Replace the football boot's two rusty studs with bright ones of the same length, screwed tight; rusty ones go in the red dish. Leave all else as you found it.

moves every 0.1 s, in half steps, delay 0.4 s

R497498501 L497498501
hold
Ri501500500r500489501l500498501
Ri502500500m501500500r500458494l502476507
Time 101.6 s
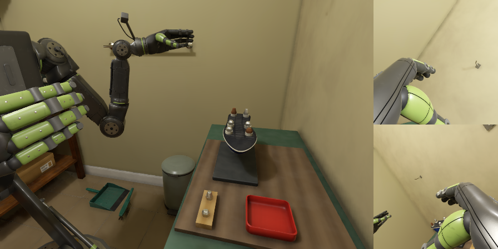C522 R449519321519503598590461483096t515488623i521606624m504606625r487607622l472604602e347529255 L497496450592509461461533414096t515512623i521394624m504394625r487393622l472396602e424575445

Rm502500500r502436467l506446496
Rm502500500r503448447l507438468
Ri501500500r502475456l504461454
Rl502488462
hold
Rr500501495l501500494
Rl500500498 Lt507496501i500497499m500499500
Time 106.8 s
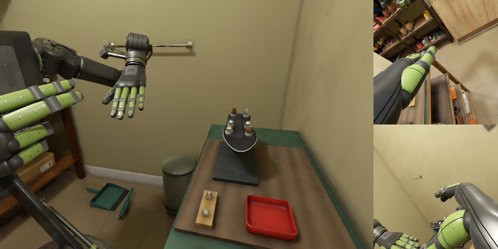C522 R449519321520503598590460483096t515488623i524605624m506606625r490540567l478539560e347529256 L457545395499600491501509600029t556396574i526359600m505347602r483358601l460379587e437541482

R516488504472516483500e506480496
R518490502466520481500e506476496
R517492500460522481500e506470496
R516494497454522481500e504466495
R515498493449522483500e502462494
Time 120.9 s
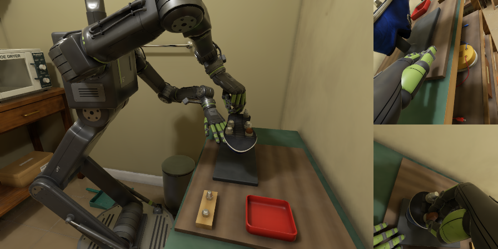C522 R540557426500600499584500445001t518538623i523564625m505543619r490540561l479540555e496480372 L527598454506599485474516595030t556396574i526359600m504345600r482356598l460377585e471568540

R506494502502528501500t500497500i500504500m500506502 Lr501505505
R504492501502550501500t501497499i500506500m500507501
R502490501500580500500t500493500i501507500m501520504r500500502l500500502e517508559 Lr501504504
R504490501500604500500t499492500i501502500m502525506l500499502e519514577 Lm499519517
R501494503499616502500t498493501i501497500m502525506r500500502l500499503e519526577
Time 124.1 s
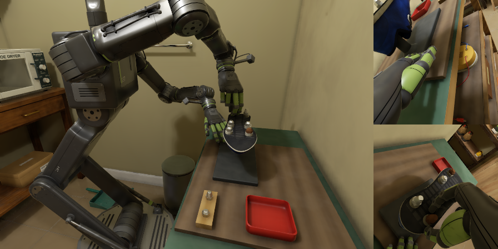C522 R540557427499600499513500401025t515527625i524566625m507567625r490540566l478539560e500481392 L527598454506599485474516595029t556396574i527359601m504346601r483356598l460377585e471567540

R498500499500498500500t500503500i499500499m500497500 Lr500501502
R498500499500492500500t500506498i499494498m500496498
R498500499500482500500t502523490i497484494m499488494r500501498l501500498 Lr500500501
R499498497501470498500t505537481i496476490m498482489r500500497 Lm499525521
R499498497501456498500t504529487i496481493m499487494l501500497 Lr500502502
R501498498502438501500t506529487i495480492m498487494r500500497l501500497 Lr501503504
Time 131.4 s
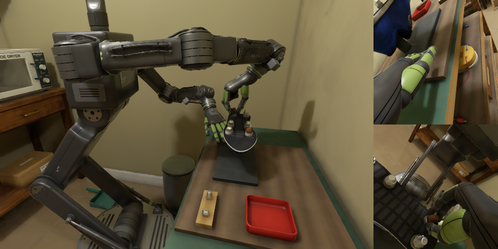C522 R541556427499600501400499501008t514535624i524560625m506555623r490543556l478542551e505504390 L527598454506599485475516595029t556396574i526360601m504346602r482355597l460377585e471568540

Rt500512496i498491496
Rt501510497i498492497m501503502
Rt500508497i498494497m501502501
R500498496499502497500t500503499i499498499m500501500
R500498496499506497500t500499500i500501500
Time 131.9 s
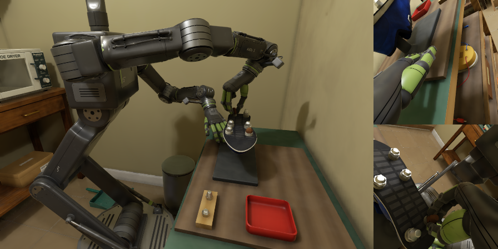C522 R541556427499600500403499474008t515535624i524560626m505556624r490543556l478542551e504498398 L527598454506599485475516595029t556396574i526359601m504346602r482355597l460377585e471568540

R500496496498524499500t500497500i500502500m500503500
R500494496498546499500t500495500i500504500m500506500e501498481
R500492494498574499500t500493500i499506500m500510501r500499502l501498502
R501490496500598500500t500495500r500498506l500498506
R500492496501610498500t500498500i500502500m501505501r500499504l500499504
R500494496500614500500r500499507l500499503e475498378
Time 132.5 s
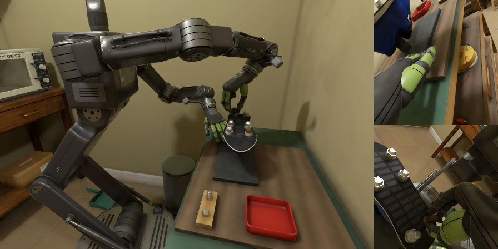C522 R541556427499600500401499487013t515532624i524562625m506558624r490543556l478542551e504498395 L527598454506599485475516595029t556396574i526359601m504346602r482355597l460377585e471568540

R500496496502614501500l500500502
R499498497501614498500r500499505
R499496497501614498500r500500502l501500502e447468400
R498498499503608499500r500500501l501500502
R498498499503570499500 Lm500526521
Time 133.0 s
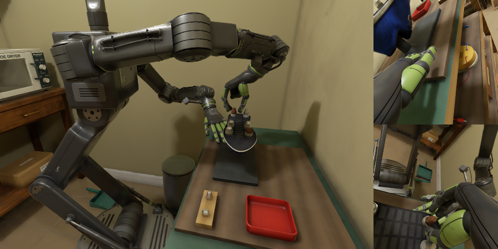C522 R541554427499600499432500573025t515527624i524567625m506566625r490541562l478539556e499497368 L527598454506599485475516595029t556396574i526359601m504346602r482355597l460377585e471568540

hold
R500500500501504498500l500500501 Lm501526521
hold
hold
R498498499498536499500e485462499
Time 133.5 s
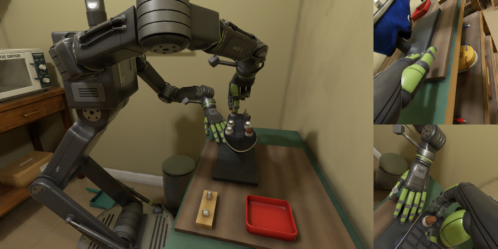C522 R541554426499600500509500600025t515527624i524567625m507566625r490540566l479539559e490490352 L527597454506599485474516595029t556396574i526359601m504346602r482355597l460377585e471567540

R498498499498572499500
R497496501500576500500e473406522
R497498501502556501500
R500500500500540500500
R499500502500534500500
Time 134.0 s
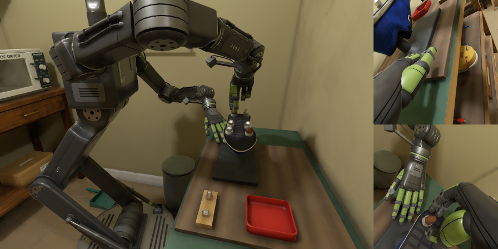C522 R541555426500600499528501596025t515527624i524567625m507566625r490540566l478539559e486482351 L527598454506599484474516595029t556396574i526359601m505346602r482355597l460377585e471568540

R500498500500534500500e487440557
R498498499500532500500e491462541
R498498499500532500500e495480524
R498500499500538500500e498486518
R499500502500542500500e502496511
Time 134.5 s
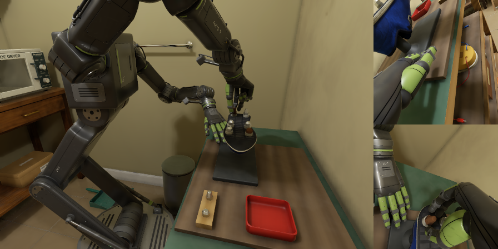C522 R541554426500600500568500573025t515527624i524567625m507566625r490540566l478539559e482462364 L527598454506599485474516595029t556396574i526359600m505346602r482355597l460377585e471568540

R501498503500544500500e508510496
R500498500502546501500e511522487
R501498498502546501500e516528487
R500500500500562500500 Lm500527522
R499500502500590500500e531516543
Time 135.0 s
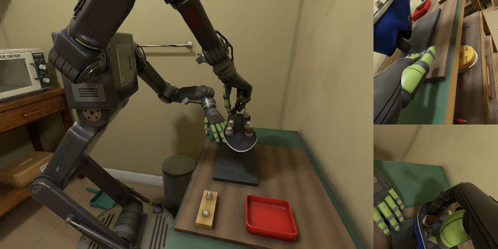C522 R541554426500600499589501545025t515527624i524567625m507566625r490540566l478539559e482460367 L527597454506599485474516595029t556396574i526359600m504346602r482355597l460377585e471568540

R500502500500608500500m499501501e545536553
R501502498499614502500e547540564
R500500500499614502500e551564557
R499500502499612502500e551578553
R498502499499612502500 Lm500527521
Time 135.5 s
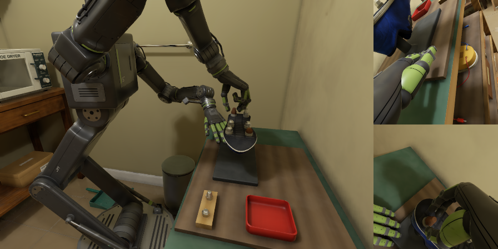C522 R541554427500600500600500493024t515527624i524567625m507565624r490540566l478539559e487465370 L527597454506599485474516595029t556396574i526359600m504347602r482355597l460377585e471568540

R498502499499612502500e522534574
R497504501500612500500
R500508500500612500500
R501508498500594500500
R501506498500566500500
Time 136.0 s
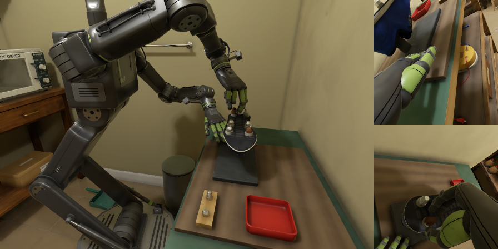C522 R541554427500600500531500405025t515527624i524567625m506567626r490540566l478539559e500481390 L527597454506599485474516595029t556396574i526359600m505347602r482355597l460377585e471568540

R499504497500538500500
hold
hold
R501498498501500498500
R501498498 Lm500526520
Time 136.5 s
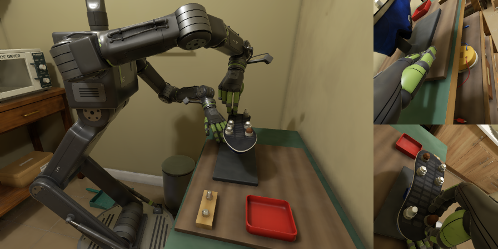C522 R541556427499600499453499411025t515527624i524567625m506567626r490540566l478539559e503491398 L527597454506599484475517595029t556396574i526359600m505347602r482355597l460377585e471568540

Rt500504500i499495500m500494500
R499498497500498500500
Ri500495500m500494499
R498498499500498500500t500503500i500495500m500496499
R498498499500494500500t500503500m500497500
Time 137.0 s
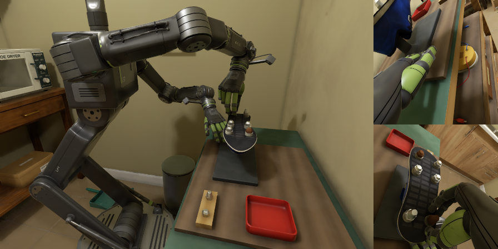C522 R541556427500600500448499415025t515527624i524567625m506567626r490540566l478539559e503492398 L527597454506599485474516595029t556396574i527359600m504347602r482355597l460377585e471568540

R498500499500486500500t500503500i500499500
R500500500500472500500t501500500i500498499m501500500e494478500
R501500498500450500500t501506498i499495498m500497498r500500499l501500499e491462497
R501498498500428500500t501512496i498491497m500495497r500500497l501500497
R499498497500406500500t501513495m499494497
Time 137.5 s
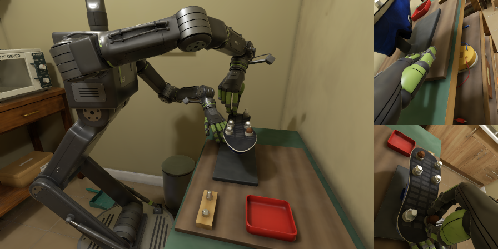C522 R541556427500600499451499413013t515532624i524561626m506559625r490540566l478539559e503491398 L527597454506599485474516595029t556396574i527359600m504347602r482355597l460377585e471568540

R499498497500390500500t501514495i498491497m500493497r500500497
R499496497500386500500t501512496m500495497r500500497l501500498
R499496497502386501500t500513496i499491497m500495498l501500498 Li500500499
R501496498502384501500i499490497r500500497l500500498 Lm501525521
R503496499501384498500t498512496m501498499r500500497l500500498
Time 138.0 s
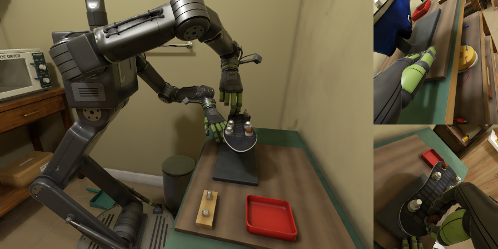C522 R541557427500600499515499401010t516534623i524560625m506558624r490540563l479539557e500481390 L527597454506599485475516595029t556396574i527359600m504347602r482355597l460377585e471567540

R504496501501386498500t497509497i498490497m501501500l500500498 Li500496495
R502496501500388500500m501503501r500501497l500501498e461514405
R500498500500400500500t499508498i498492497l500501498
R500498500500412500500t501509497e469504446
R500498500502420501500r500501499l500501499 Lm500526521
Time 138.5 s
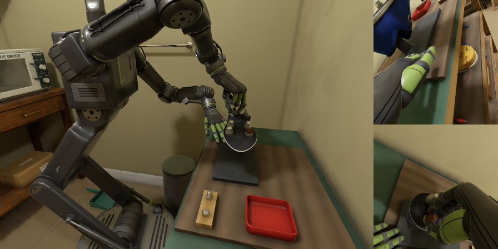C522 R541556426500600500595500468008t516535623i525561626m506555623r490540559l479539554e493479364 L527597454506599485474516595028t556396574i526361603m504346602r482355597l460377585e471567540

R499498502502428501500i497491497e484506473
R500496500501436498500t501507498r499502499l500501499
R499496502501438498500i498491497e500544477
R499496502500436500500e506578472
R500496500500432500500e510596478
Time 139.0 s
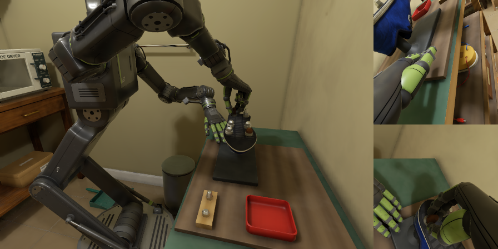C522 R541556426499600499586501552008t514535623i525560625m506556623r490541557l478541551e485481350 L527598454506599485474516595029t556396574i526360601m505346602r482355597l460377585e471568540

R498498499500430500500
R498498499500426500500t502509497
R498498499500412500500t502510497m500499500
R498498499501402498500t502508497
R498498499501392498500
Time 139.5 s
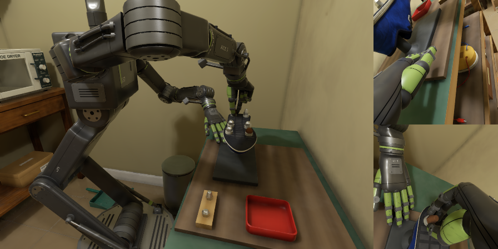C522 R541556426499600500541501591009t514534624i524560625m506557624r490543556l478542551e488499346 L527597454506599485474516595028t556396574i526359601m505347602r482355597l460377585e471568540

R498498499498386499500e552508607
R498498499498384499500t502508498
R498498499498386499500 Lm499526520
R499498497498398499500m500501500e524488609
R499498497498414499500t502510497 Lm499525520
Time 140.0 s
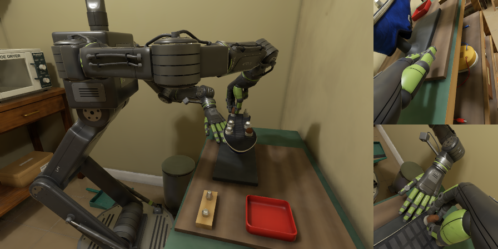C522 R541556426500600500454500589009t515535623i525560625m506557624r490543556l478542551e499508364 L527597454506599485474516595028t556396574i526359601m505347602r482355597l460377585e471568540

R497498497498424499500t502509497m500501501e507464573
R497498497498428499500e500444564 Lm500525520
R499498497500432500500e496450558
R499498497500454500500
hold
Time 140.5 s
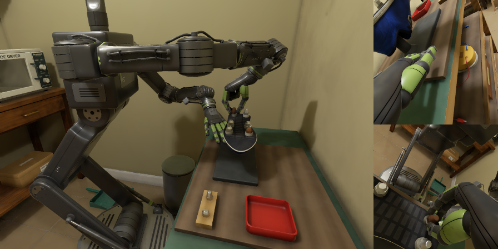C522 R541556427499600500401499515009t515534624i524560625m506557624r490543556l478542551e505504390 L527598454506599485475516595029t556396574i526359601m504347602r482355597l460377585e471568540

hold
R500498496500502500500t501508497i498492497
R499498497500508500500t501503499i499497499
R499496497500526500500t500499500i500501500m500501500 Lm500526521
R499494497500546500500t500497500i500503500m500503500e499498478
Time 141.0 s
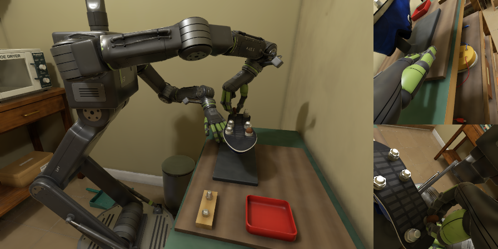C522 R541556427499600500403499474009t515534624i524560625m506557624r490543556l478542551e504497398 L527598454506599485475516595029t556396574i526359601m504346601r482355597l460377585e471568540

R500490496500576500500t500495500i500505500m500505500
R500488496501600498500t501494500i500506500m500508500r500500503l500499503
R500492496501610498500t500496501r500499504
R499494497502614501500r500498507l501498506e478502381
R498496499502614501500m500502501l500499504
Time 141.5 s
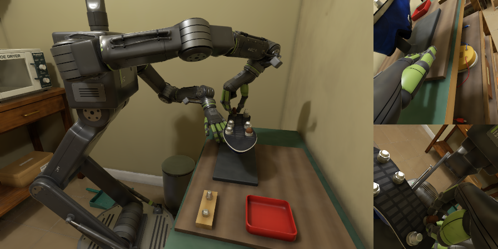C522 R541556427499600499400499501014t515532624i524562625m506559624r490543556l478542551e504497392 L527598454506599485475516595029t556396574i526359601m504346602r482355597l460377585e471568540

R499496497503614499500i499500500r500501504l500500503
R498496499503614499500r500500502l500500502e445464401
R497498501503614499500r500500502
R497498501503604499500e452434457 Lm501526521
R497498501503592499500l501500501
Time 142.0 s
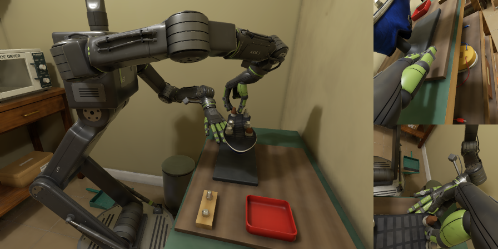C522 R541555426499600498441501581025t515527625i524567625m506566625r490541562l478540556e499496367 L527598454506599485474516595029t556396574i526359600m504347602r482355597l460377585e471568540

R497498501501576498500r500499501
R497498503501556498500l501500501e480416537 Lm501525521
R499498502502540501500
R499498502502534501500
R498498499500534500500e487442557
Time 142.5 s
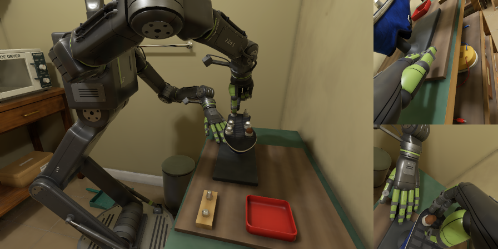C522 R541554426500600499542501591025t515527625i523567625m506567625r490541565l478540559e485476353 L527598454506599485474516595029t556396574i526359600m504347602r482355597l460377585e471568540

R498498499498534499500e492462540
R497500501499534502500e496482522 Lm500526521
R500500500501536503500e498486518
R500500500500540500500e500494511
R500498500500544500500e506510496 Lm500526521
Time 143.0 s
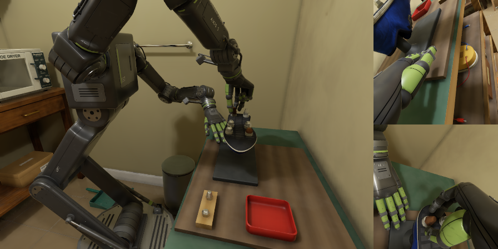C522 R541554426500600499573500568025t515527625i523567625m506567625r490540566l479540559e482461365 L527598454506599485474516595029t556396574i526359600m505346602r482355597l460377585e471568540

R500498500501546498500e512522485
R500498500501546498500e517528487
R500498500500562500500
R500500500499590502500e531516543
R500502500500608500500e544534555 Lm500526521
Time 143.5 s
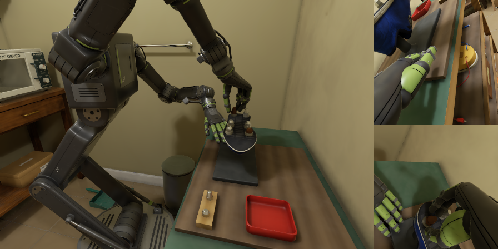C522 R541554426499600499593501537025t515527625i523567625m506567625r490540566l479540559e483462366 L527598454506599485474516595029t556396574i526359600m504346602r482355597l460377585e471568540

R500502500500614500500m500501500e547540564
R500500500500614500500e551564557
R499500502499614502500e551578553
R498504499501614503500
R498502499501614503500e522534574
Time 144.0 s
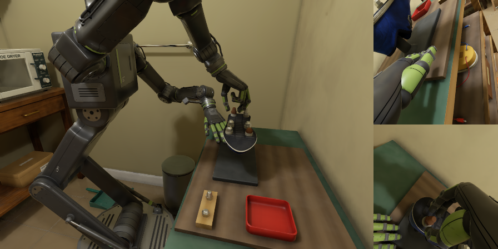C522 R541554427500600500596500472025t515527625i523567625m506567625r490540566l479540559e490467373 L527597454506599485474516595029t556396574i526359600m504346602r482355597l460377585e471568540

R498504499499612502500
R499506502500612500500
R500508500500594500500
R500508496500566500500
R500504496500538500500
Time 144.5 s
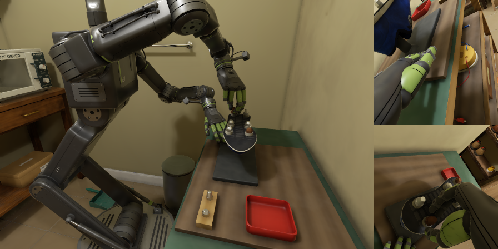C522 R541554427500600500510500401025t515527625i523567625m506567625r490540566l479540559e501483393 L527598454506599484474516595029t556396574i526359600m505346602r482355597l460377585e471568540

hold
hold
Lm500526520
hold
hold
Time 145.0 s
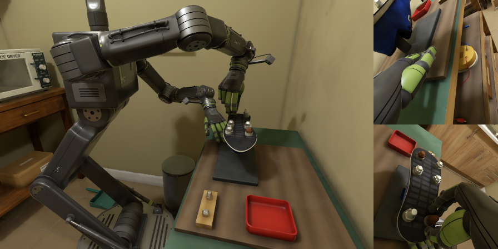C522 R541556427499600499448499414025t515527625i523567625m506567625r490540566l479540559e503491398 L527598454506599485474516595029t556396574i526359600m505346602r482355597l460377585e471568540

hold
R501500498 Li500500499
hold
Lm500526521
Li501496495
hold
Rt500506500i500495500m500495500
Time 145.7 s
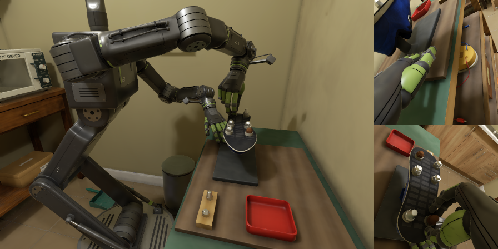C522 R541556427499600499448499415025t515527625i523567625m506567625r490540566l479540559e503492398 L527597454506599485474516595028t556396574i526360601m504347602r482355597l460377585e471568540

Lm500526521
R499498497501498498500i500495500m500495500
Rt500504500i500495500m500495500
R499498497500496500500t501505498i500498499m500498499
R498498499500486500500t501511496i499496498m500496498r500500498l500500498
R498498499500472500500t502516494i499494497m500494497r500500497e496482499
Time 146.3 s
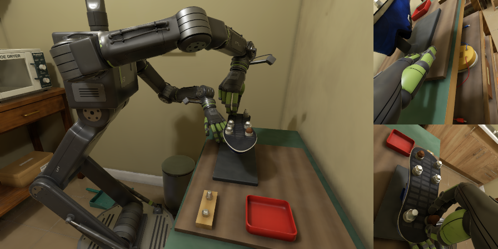C522 R541556427500600499449499414016t515532625i523562625m506562625r490540566l479540559e503491398 L527598454506599485474516595029t556396574i527360601m504346601r482355597l460377585e471568540

R499498497500450500500t501516495i499493498l501500497e491464495
R499496497500428500500t501514495m500493497r500500497
R500496496500406500500r500500497l501501498
R500498496500390500500t501514495i499492497l500500498 Lm500525521
R500498496501386498500r500500497l500500498
